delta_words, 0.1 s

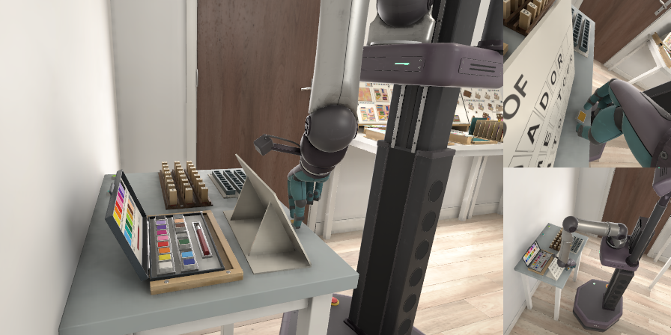R 106 278 608, 0 100 0, -5 0 100, 16, tips 15 25 124, 15 68 125, 7 43 74, -10 41 66, -21 39 59. Base. Camera 300, 2 28 96, 100 -5 0

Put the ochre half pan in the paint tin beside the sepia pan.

R down 6 tipaway 0t500500500i500500500m500500500r500500500l500500500 B500500500
